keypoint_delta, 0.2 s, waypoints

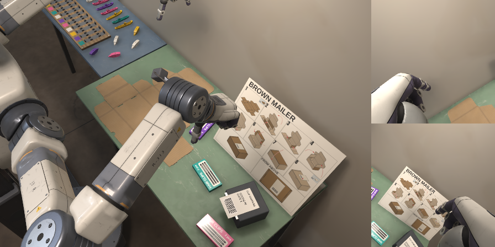R 66 663 472, 0 100 0, 76 0 65, 72, tips 15 -12 123, 15 105 124, 6 44 77, -10 40 70, -21 39 63. L -37 641 912, 0 100 0, -76 0 -65, 72, tips 15 12 123, 15 -105 124, 6 -43 75, -10 -40 66, -21 -39 60. Base. Camera 1927, 0 81 59, 100 0 0

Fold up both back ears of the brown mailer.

R500500500t500500500i500500500m500500498r500500497l500500498 L500500500497500497504500503t500500500i500500501m500500500r500500500l501500500 B500500500
